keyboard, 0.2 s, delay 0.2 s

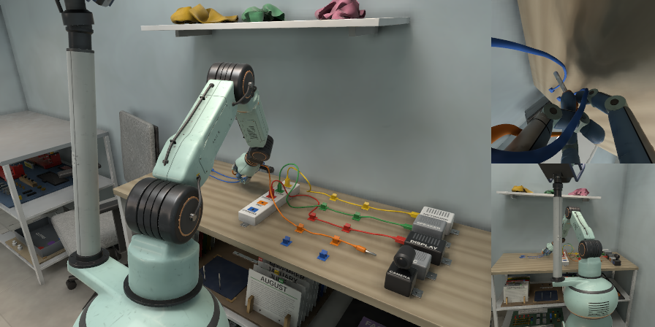R -42 573 1296, -34 69 64, -62 36 -70, 19, tips 0 28 102, 7 8 144, 8 -11 126. Base. Camera 622, -1 37 93, 100 3 0

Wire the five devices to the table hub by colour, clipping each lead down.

> a3 s2 i1 q10 l8 x15
